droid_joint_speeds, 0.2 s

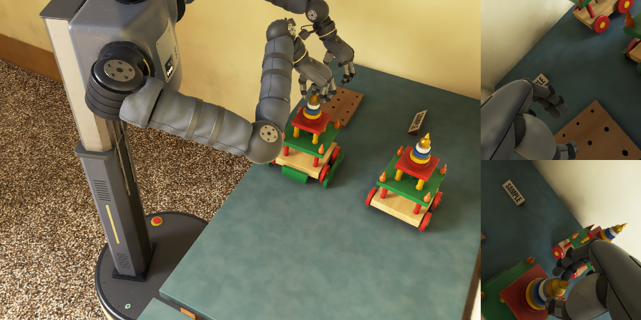R joints 68 1 -74 100 31 -105 79, 490 103 259, 0 0 -100, 100 3 0, 30, tips 15 24 125, 24 69 126, 6 69 125, -10 40 64, -22 40 58. L joints 50 67 -61 94 78 -45 -6, 560 351 152, 0 0 -100, -88 48 0, 40, tips 15 -19 124, 24 -74 125, 7 -74 125, -10 -40 66, -22 -39 59. Torso joints 782. Base. Camera 447 -990 1101, -10 69 -71, 99 15 0

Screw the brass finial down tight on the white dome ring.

[0.18, 0.32, -0.15, 0.18, 0.38, 0.66, -0.53, 0.69, 0.000, 0.000, 0.000, 0.000, 0.000, 0.000, 0.000, 0.000, 0.000, 0.000, 0.000, 0.005, 0.000, 0.000, 0.000, 0.01, 0.00, 0.00, 0.01, -0.01, -0.01, 0.01, 0.59, 0.000, 0.000, 0.000, 0.000, 0.000, 0.000, 0.000, 0.000, 0.000, 0.000, 0.000, 0.000, 0.000, 0.000, 0.000, -0.003, 0.000, 0.000, 0.00]
